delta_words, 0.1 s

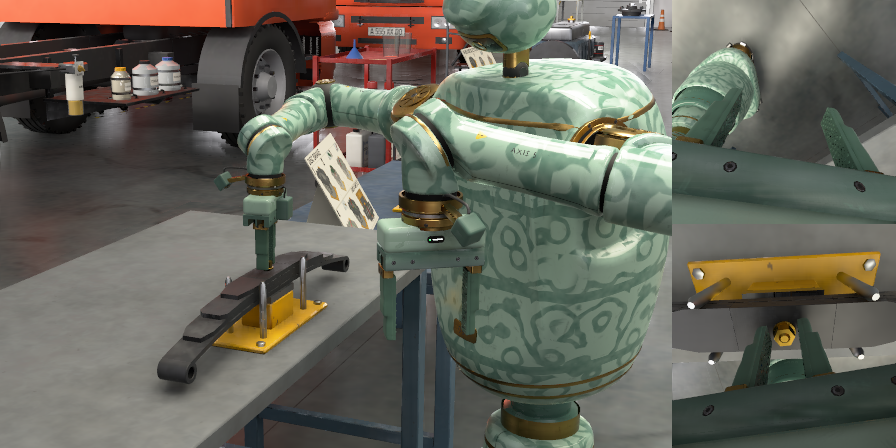R -123 498 1688, -1 100 0, 22 0 98, 27. L 104 391 1067, 1 100 1, -99 1 -16, 79. Base. Camera 619, 0 25 97, 100 0 0

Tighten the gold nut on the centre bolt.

R right 0 ccw 29 L right 0 B500500500
